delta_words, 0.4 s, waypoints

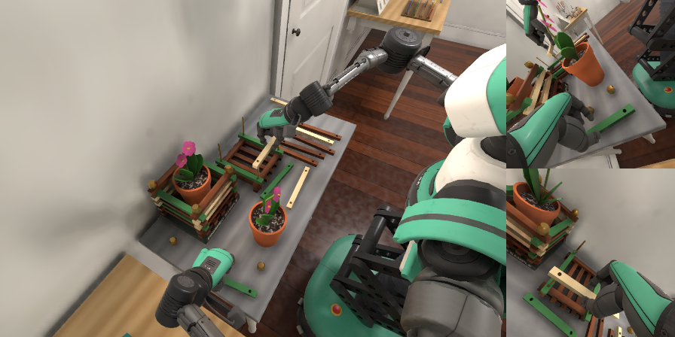R 49 568 533, 1 100 2, -87 0 49, 4, tips 17 33 124, 17 59 125, 7 45 63, -10 42 56, -22 42 51. L -73 672 180, 0 100 -1, -39 -1 -92, 11, tips 15 -29 124, 15 -65 125, 6 -43 74, -10 -40 66, -21 -39 60. Base. Camera 1514, 0 79 61, 100 0 0

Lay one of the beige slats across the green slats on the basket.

R down 51 close 4t502518494i502484494m500500500r500500500l500500500 L right 0 open 1t500500500i500499500m500499500r500500500l500500499 B500500500
